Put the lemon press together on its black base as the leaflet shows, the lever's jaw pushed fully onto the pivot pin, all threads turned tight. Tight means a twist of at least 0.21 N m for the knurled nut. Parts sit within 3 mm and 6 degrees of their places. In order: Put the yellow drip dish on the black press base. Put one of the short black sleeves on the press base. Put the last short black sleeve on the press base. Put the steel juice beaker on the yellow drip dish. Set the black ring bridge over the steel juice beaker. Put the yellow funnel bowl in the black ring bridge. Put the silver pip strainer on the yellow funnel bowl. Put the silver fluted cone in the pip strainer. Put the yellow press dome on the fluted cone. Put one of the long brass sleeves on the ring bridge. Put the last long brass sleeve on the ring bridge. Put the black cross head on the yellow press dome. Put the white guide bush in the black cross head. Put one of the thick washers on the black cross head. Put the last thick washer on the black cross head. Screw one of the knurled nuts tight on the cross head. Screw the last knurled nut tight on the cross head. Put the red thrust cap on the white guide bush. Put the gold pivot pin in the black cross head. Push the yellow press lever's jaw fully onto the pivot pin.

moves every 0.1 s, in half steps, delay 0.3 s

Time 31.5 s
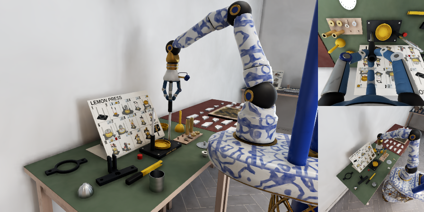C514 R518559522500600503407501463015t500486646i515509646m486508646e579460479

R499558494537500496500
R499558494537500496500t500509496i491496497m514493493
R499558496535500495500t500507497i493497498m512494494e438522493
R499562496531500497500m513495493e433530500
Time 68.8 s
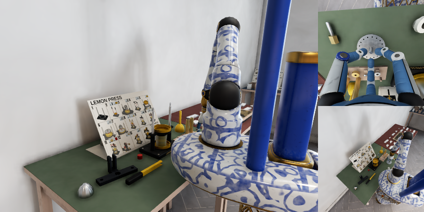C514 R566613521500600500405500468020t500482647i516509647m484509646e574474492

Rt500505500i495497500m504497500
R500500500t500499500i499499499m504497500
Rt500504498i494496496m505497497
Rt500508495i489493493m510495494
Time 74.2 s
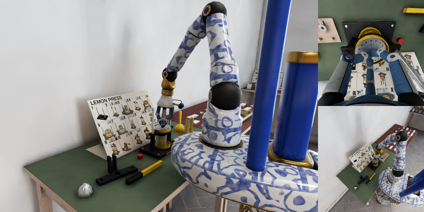C514 R508588508490599497407490464003t500494644i510503646m488503646e554462477

R500498500t500497500i501501500m499502500
R500490500t500497500i502502500m498502500
R500482500t500493501i504503500m496503500
R500480500t500492501i504504500m497503500
R500482500t500493502i503504501m499503501
Rt500496502m500503501
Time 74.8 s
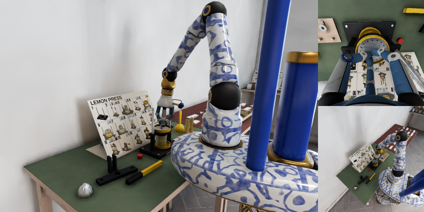C514 R508587508491600497407490464008t500491644i512504646m486505646e555462476

Rt500497501i501502500
hold
Rt500499500
R500496500t500497500i502502500m498502500
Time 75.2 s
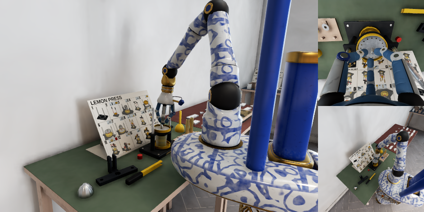C514 R508584508491600497407490464019t500483646i516508647m484508647e555460474

R500478500t500492500i507504500m493504500
R497458495t500487500i512507500m488507500
R489436482t500484500i515508500m485508500
R475428466500500498500t500483500i516509500m484509500
R455456438t500485500i513508500m486508500
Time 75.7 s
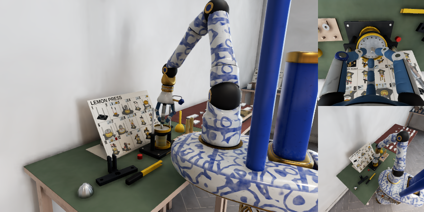C514 R508582508490600497407490464027t500478646i519511646m482511647e556459472

R438494418498502498500t500491500
R431520409498502498500m496503500
R429532408500500498500i502501500
R431538409500500498500
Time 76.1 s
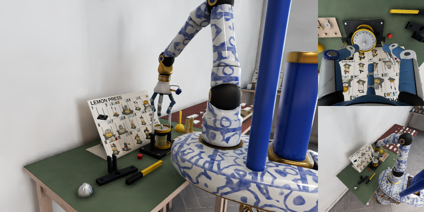C514 R503569500491600498407491464067t500457646i536521647m464521647e554455459

R431538409
R431538409498502500500
R431538409498502498500
R433538411500502498500
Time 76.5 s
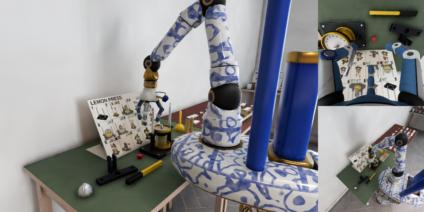C514 R488575480494600499407494465076t500454646i540523646m460523647e546456460

R433538411
R431538409500502500500
R431538407e415540485
R431538409500502498500e418544477
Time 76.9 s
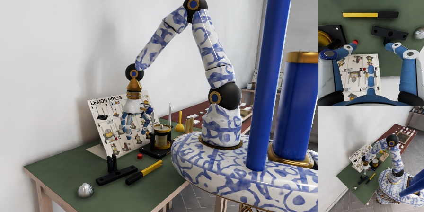C514 R473584461496600499406496466076t500454646i540523646m460523647e531461463

R433536411
R433536409
R433536409500500500500
R438534416500502498500
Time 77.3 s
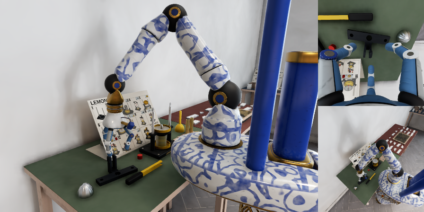C514 R458592441498600499406498467076t500454646i540523646m460523647e512470459

R446532427
R466532456
R485532481
R494520497
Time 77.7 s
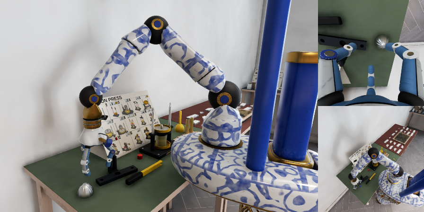C514 R443601421500600500405500468076t500454646i540523646m460523647e496482449

hold
R500498502
hold
hold
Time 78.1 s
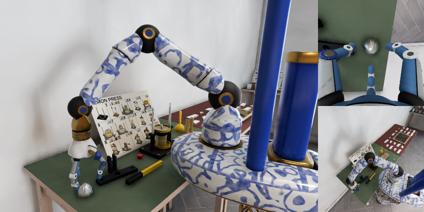C514 R439607415500600500405500468076t500454646i540523646m460523647e490488445

hold
R502514502t500505500i496497500m504497500
R502532502498500498500
R502542500t500505500i496498500m504497500
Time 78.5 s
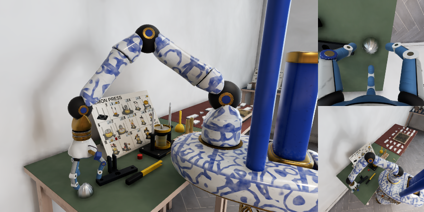C514 R438607415499600500405500468076t500454646i540523646m460523647e491488445

R502544500t500505500i496498500m505497500
R502538500t500505500i496498500m505497500
R500528500t500505500i496498500m505497500
R500514500t500505500i496498500m505497500
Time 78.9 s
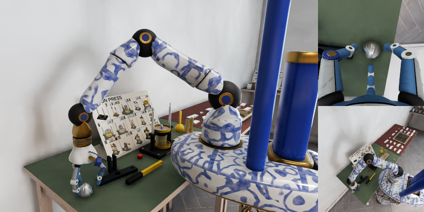C514 R439614416501600499405500468067t500459646i536521647m464521647e488492445

Rt500505500i496498500m505497500
Rt500505500i496497500m505497500
Rt500505500i496497500m500500499
Rt500502499i496498499m504498498
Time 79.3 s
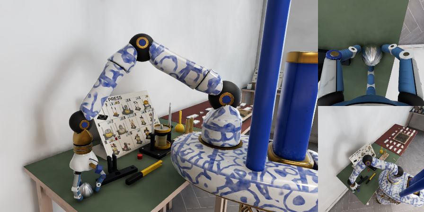C514 R439619416501600499405500468054t500465646i532518647m470517647e486496444

Rt500507498i490495497m511493496
Rt500512496i484491494m518490494
Rt500513495i483490493m518490493
R500498500
R500486500i484491494
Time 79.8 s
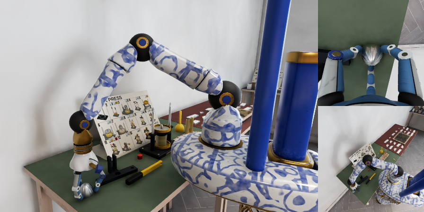C514 R439619416501600499405500468049t500468646i529517647m472516646e486496444

R500472500t500512496
R502470500
R502474500
R500484500
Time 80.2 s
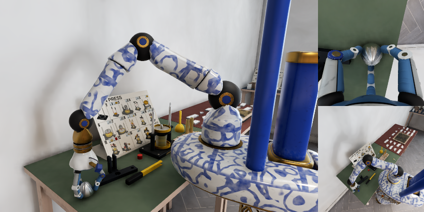C514 R439617416500600499405500468048t500468646i529517646m472516646e486495444

R500494500
hold
hold
R500478500
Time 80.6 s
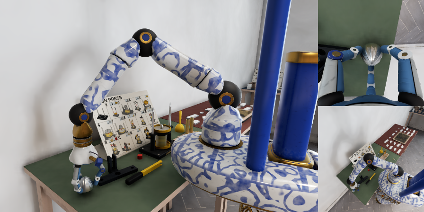C514 R439613416500600499405500468048t500468646i529517646m472516646e488492444

R502456500e517476511
R505428505e530460517
R512410512e542446516
R532408527e559436523
R554416545
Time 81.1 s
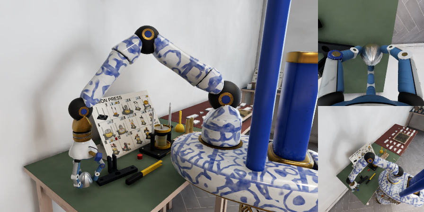C514 R439607416500600499405500468048t500468646i529517646m472516646e490489445

R571438563
R582462573500498498500
R588476576
R590478576500498498500
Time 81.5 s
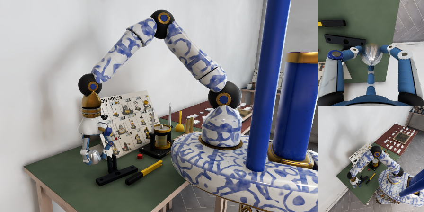C514 R447588423500600499405499468048t500468646i529517646m472516646e503475450

R589480578
R587480578
R587480578500498498500
R589480578
